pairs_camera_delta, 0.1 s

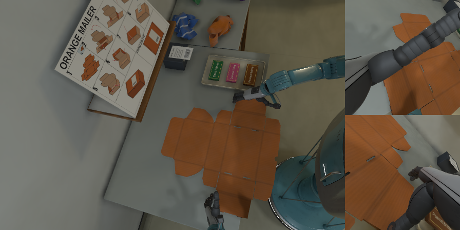R 371 -50 1181, 28 42 86, -92 -14 36, 96, tips 15 -36 106, 21 130 107, 7 124 112. L 211 336 975, 76 -33 56, 61 6 -79, 96, tips 122 -1 32, 23 -121 117, 0 -140 112. Base. Camera 1906, -18 -41 -89

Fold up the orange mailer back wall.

R: position x=-3 y=-8 z=-17 rotation rx=-0.2 ry=+0.3 rz=-0.3 thumb thumb_x=+0 thumb_y=+0 thumb_z=+0 index index_x=+0 index_y=+0 index_z=+0 middle middle_x=-3 middle_y=+5 middle_z=-3 | L: position x=-4 y=-8 z=-17 rotation rx=-0.1 ry=+0.2 rz=-0.2 thumb thumb_x=+0 thumb_y=+0 thumb_z=+0 index index_x=+0 index_y=-1 index_z=-1 middle middle_x=+2 middle_y=+12 middle_z=+8 | base forward=+0 left=+0 turn_left=+0.0
